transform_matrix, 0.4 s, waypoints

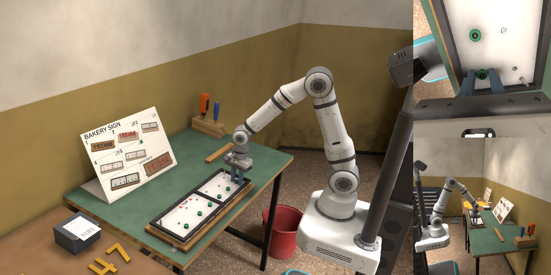R 479 63 868, 1 0 -100, 98 -20 1, 26. Base. Camera 42 1369 1762, 37 -81 -45, -90 -44 6
matrix: 0.203 0.979 0.006 0.479 0.979 -0.203 -0.002 0.063 -0.001 0.006 -1.000 0.868; gripper: 0.026
base: 0.000 0.000 0.000

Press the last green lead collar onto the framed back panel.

matrix: 0.194 0.981 0.003 0.479 0.981 -0.194 0.001 0.063 0.002 0.003 -1.000 0.904; gripper: 0.060
